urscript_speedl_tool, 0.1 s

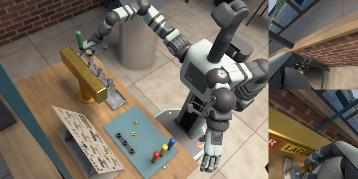R -199 947 909, 0 100 0, -100 0 -10, 12, tips 13 25 104, 21 49 106, 5 50 105, -8 35 50. L 270 695 247, -1 100 -1, 8 1 100, 81, tips 13 10 103, 18 -89 104, 3 -89 105, -11 -90 102. Base. Camera 1237, 5 81 58, 100 -7 0

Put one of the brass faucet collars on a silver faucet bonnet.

speedl(in_tool([0.001, -0.002, 0.074, 0.00, 0.00, 0.00]), a=5) # right
rq_move(255) # right
set_thumb([0.000, 0.000, 0.000]) # right
set_index([0.000, 0.000, 0.000]) # right
set_middle([0.000, 0.000, 0.000]) # right
set_ring([0.000, 0.000, 0.000]) # right
speedl(in_tool([0.000, 0.000, 0.000, 0.00, 0.00, 0.00]), a=5) # left
rq_move(0) # left
set_thumb([0.000, 0.000, 0.000]) # left
set_index([0.000, 0.000, 0.000]) # left
set_middle([0.000, 0.000, 0.000]) # left
set_ring([0.000, 0.000, 0.000]) # left
set_base([0.000, 0.000, 0.00])
